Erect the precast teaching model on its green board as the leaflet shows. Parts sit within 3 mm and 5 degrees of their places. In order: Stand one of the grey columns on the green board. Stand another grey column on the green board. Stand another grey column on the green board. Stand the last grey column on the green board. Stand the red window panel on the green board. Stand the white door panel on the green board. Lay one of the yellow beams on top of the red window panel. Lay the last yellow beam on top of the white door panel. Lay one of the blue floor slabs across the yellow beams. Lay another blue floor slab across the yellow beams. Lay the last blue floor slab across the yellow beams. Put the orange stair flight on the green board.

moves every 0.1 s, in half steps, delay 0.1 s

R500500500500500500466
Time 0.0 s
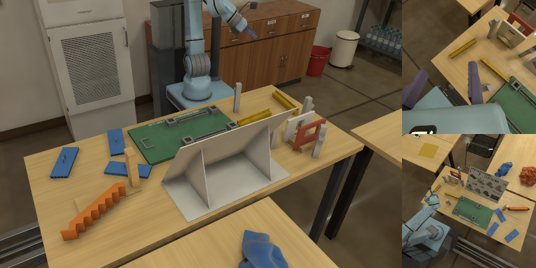C537 R563618578579559483491484402072e492578663

R500492500
R502480499
R511484491
R523500477501498502500
R538522460503492508500
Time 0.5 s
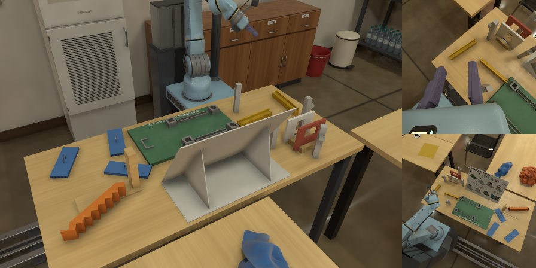C537 R565616576579559483492484402038e493578662

R552540449505486511500
R561550440507482514500
R563554439505480516500
R563554439504482517500
R561554440504482517500
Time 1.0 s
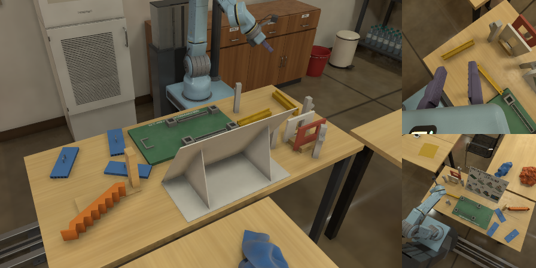C537 R580628562573569498508488401038e502574637

R563554439504480517500
R562554438504480517500
R562554438502482518500
R562554438501482516500
R562554438501482516500
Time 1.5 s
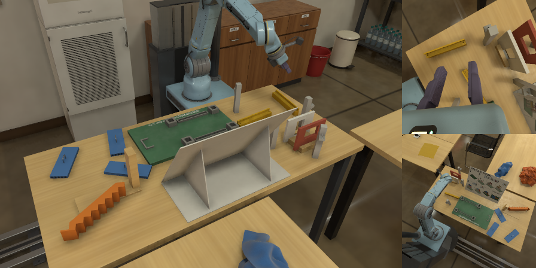C537 R597642545559579512527494404038e518580607

R562554438501482516500
R558552443500484514500
R555552449499488513500
R543544467500492507500
R528536489
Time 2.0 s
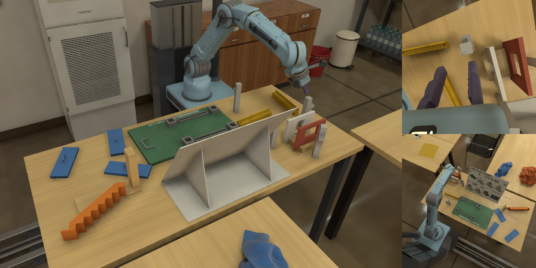C537 R613658530545587521542500409038e538598582

R514522500
hold
R500502500
hold
hold
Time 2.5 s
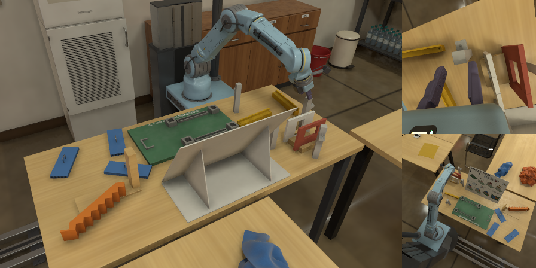C537 R615661530546586521542500409038e539599581

R504508502
R509522506499500498500
R511530509
R511528509499500498493
R512524507
R510520508
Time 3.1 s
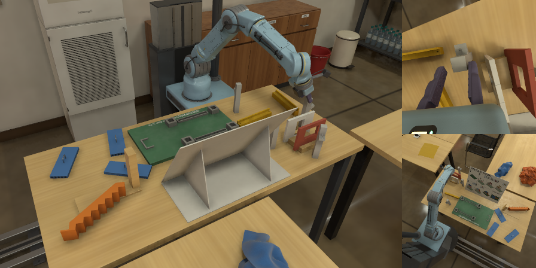C537 R617666532547586520542499409037e540600581

R504512507
R502504503
hold
R500500500500500500481
hold
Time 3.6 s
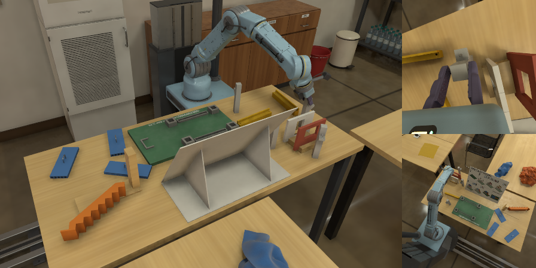C537 R619669533547586520542499409031e541600581

hold
hold
hold
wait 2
R500490500
R500480500
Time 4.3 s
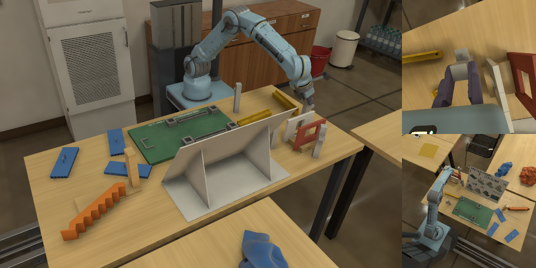C537 R619669533547586520542499409021e541600581

R500468500
R500468500
R500478500
R500492500
hold
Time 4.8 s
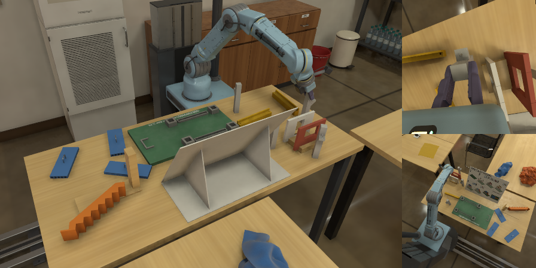C537 R619663533547586520542499409021e541599582

hold
R496484501500498500500
R488470503501496502500
R473470510501486502500
R459484515500476500500
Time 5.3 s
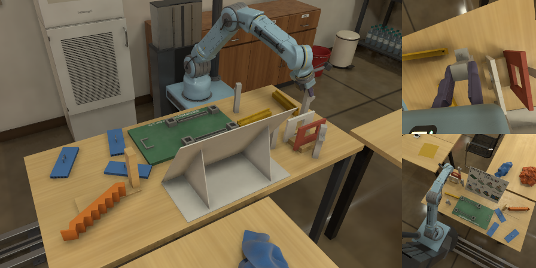C537 R617659534546586522544499410021e540598583

R455492515500468500500
R458494513500464500500
R463498513501462502500
R461498514501462502500
R463498513501462502500
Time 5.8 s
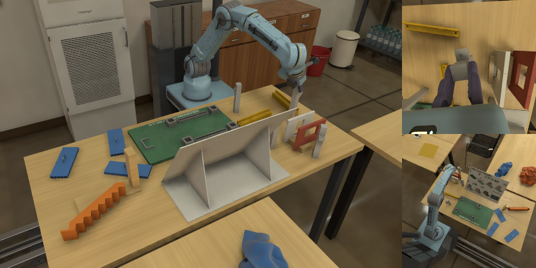C537 R605657537537586534570499429021e534597582

R463498513501462502500
R463498513500462500500
R463498513500462500500
R462498511501462502500
R462498511501462502500
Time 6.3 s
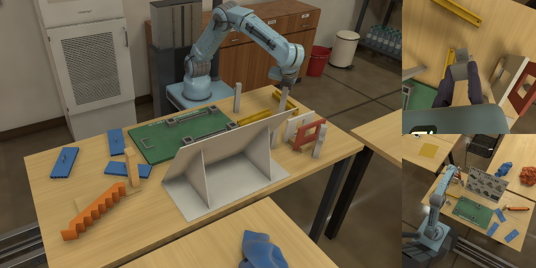C537 R595656541522587545591499458021e531597579

R462498511501464502500
R460496512501462502500
R462496511500462500500
R462498511500462500500
R462498511501464502500
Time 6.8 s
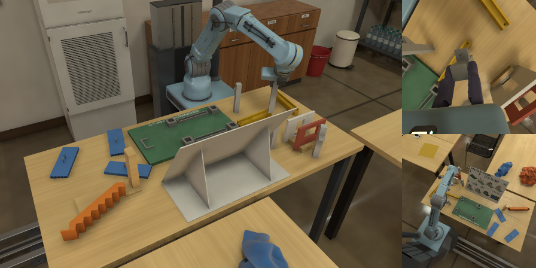C537 R584655543505587550600499491021e528596578

R462498511501462502500
R461496509500462500500
R462496508500462500500
R461498509501462502500
R461498509501464502500
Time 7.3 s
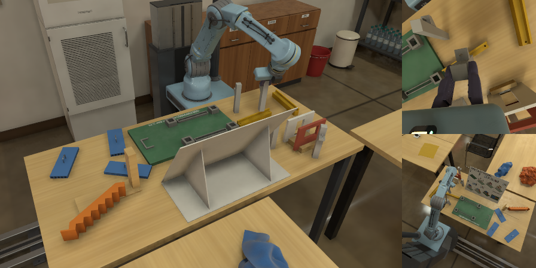C537 R574655546487586549596499527021e525595580

R462496508500464500500
R463496510500462500500e483488511
R462498508501462502500
R461498506501464502500
R462496508500464500500
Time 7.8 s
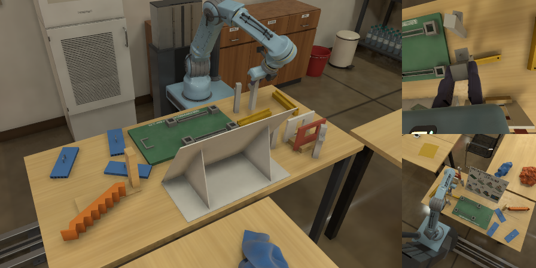C537 R563654548471586542581499558021e521591583

R461496509500462500500
R462496508498462501500
R464496507500462500500
R464496507500462500500
R461498506501462502500
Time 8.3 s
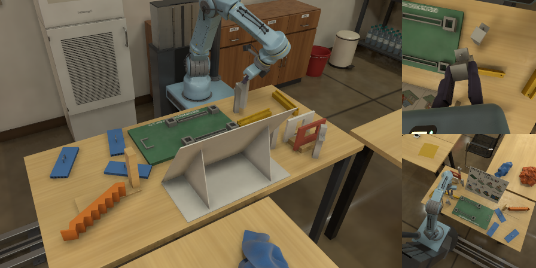C537 R553653550459586529556499583021e517587590

R462496508501464502500
R463496505500464500500
R464498507500462500500
R464498507500462500500
R466496506500464500500
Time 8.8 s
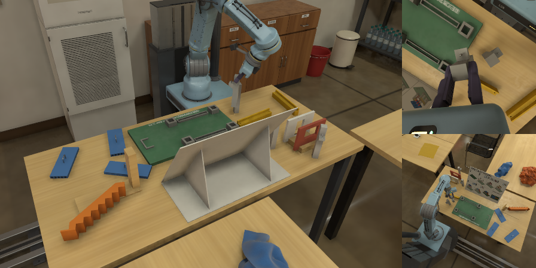C537 R543653552451586513523499597021e513582599

R464496507500464500500
R465498509500462500500
R467498508500462500500
R466496506500464500500
R466496506500464500500
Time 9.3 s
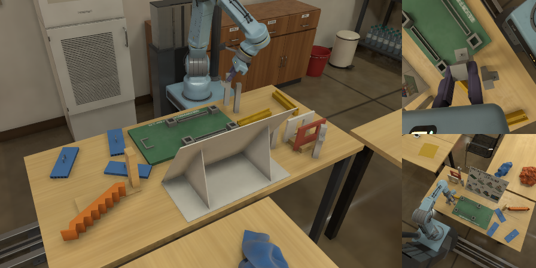C537 R533652554450586495488499599021e509577612

R465498509500462500500
R465498509500462500500
R461498509500464500500
R456502510500468500500
R463510510500480500500
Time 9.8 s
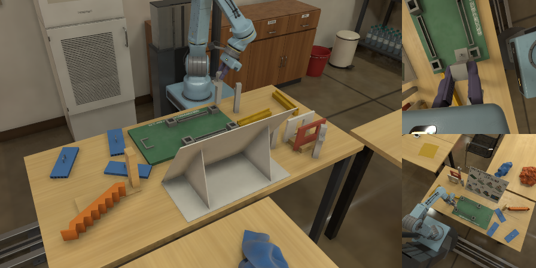C537 R523652556454586478455499589021e507574629

R474518508500490500500
R486524504500496500500
R494522502
R500514500
hold
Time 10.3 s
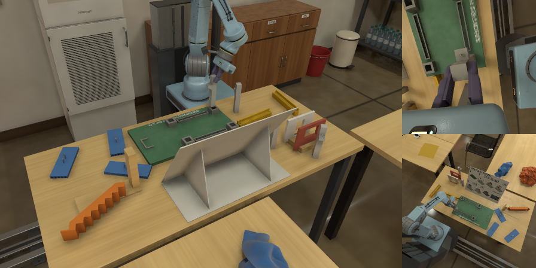C537 R518657557456586475449499586021e506574634

hold
hold
R504502499501498497500
R506504498501498494500
R504502499
hold
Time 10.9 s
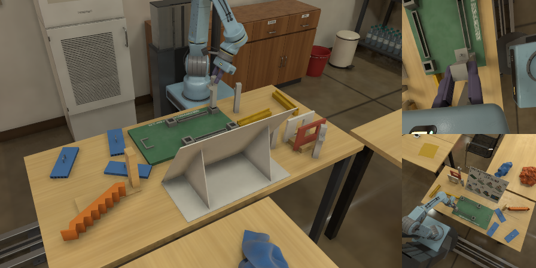C537 R519658557458587475448499585021e506574634

hold
hold
R502500499
R503502501499502503500
R503506501
R501508502
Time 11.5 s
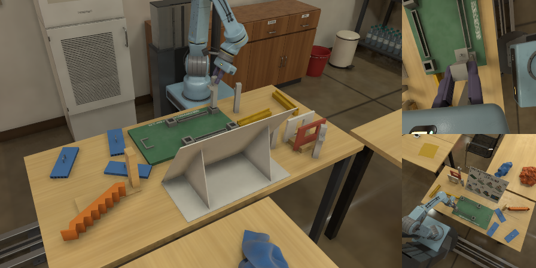C537 R519658557457587475449499586021e507574633

R501510502
R500514500
R500518500
R500520500
R500518500
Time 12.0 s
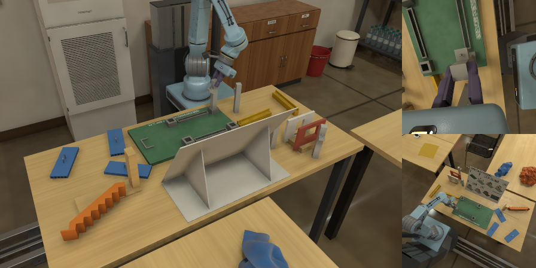C537 R519662557457587475449499586021e507574631

R500514500
hold
hold
hold
R500500500500500500514
R500500500500500500512
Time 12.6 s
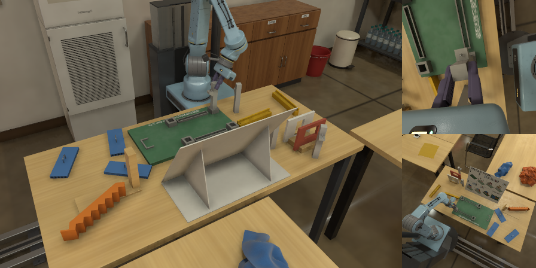C537 R520665557457587475449499586022e507574629

hold
hold
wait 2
R499498503
R501494504
R508482509
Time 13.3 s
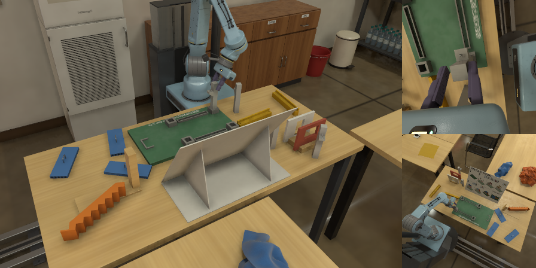C537 R519665557457587475448499586033e507574629

R515468512
R520462513
R519464511500498500500
R522478507500488500500
R523490509500478500500
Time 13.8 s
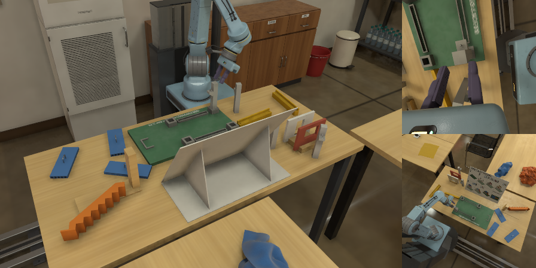C537 R524656560458587474447499585033e507574637

R522498505502470499500e505502530
R519500504502464499505e505502533
R517502503502462499500
R518502502501462497500
R519502504501462497500
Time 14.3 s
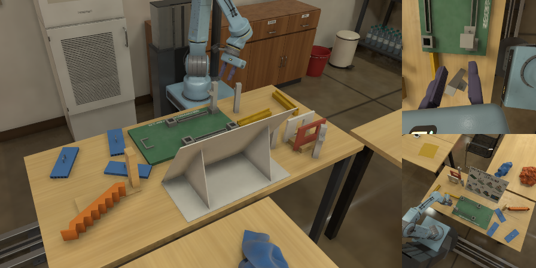C537 R529656562467587464426499567038e507575643

R518502505502462499500
R517502503503462498500
R517502503503462498500
R519502504502462499500
R519502504502462499500
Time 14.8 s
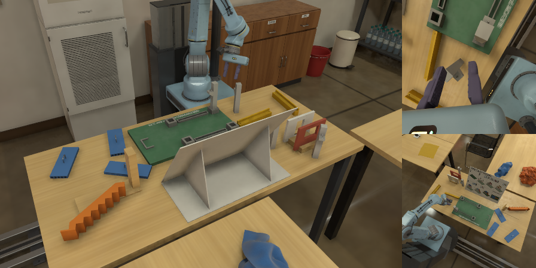C537 R534656563484589456406500533038e505575650

R518502505502464499500
R518502505502464499500
R520504506502462499500
R520504506503462501500
R520504506503468501500
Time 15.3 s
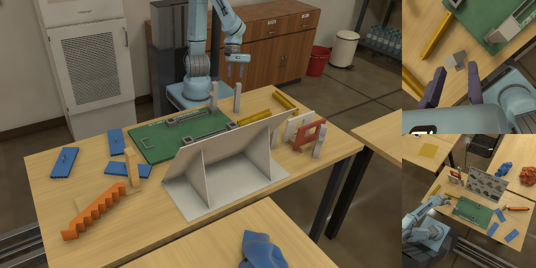C537 R539657564499589454400500502038e502575651

R521508503502474499500
R518516498502484499500
R513522494
R506514494
hold
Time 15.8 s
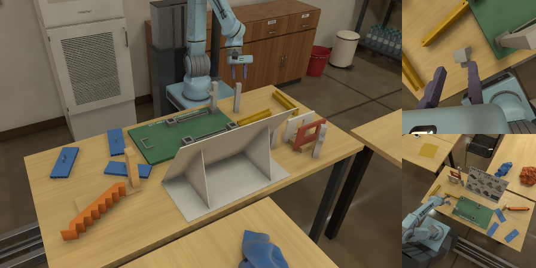C537 R544660564508590457402500482038e501575648

hold
hold
R502514496
R503528491
R503532486
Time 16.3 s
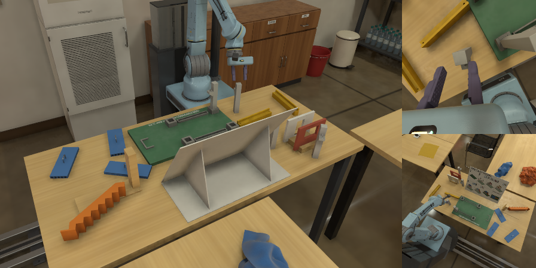C537 R544661564508590456402500482038e501575646

R503528486500500500493
R505522489
R506516494
R503508498
hold
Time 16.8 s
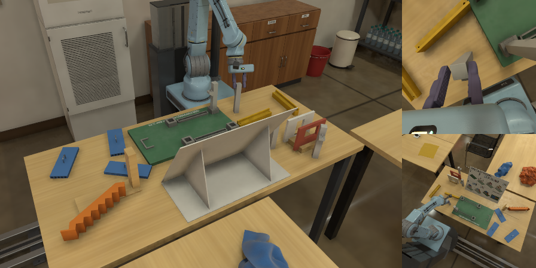C537 R546668561508590457402500482031e504574639

hold
R500500500500500500481
hold
hold
hold
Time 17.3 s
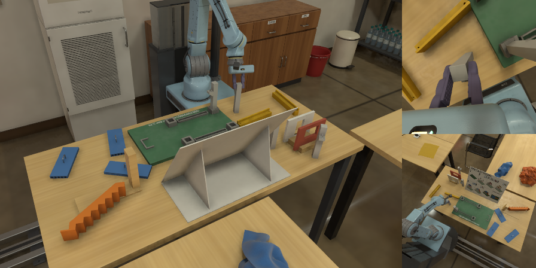C537 R546669561508590457402500482022e504574638

R500498500
R500490500
R500480500
R500470500
R500468500
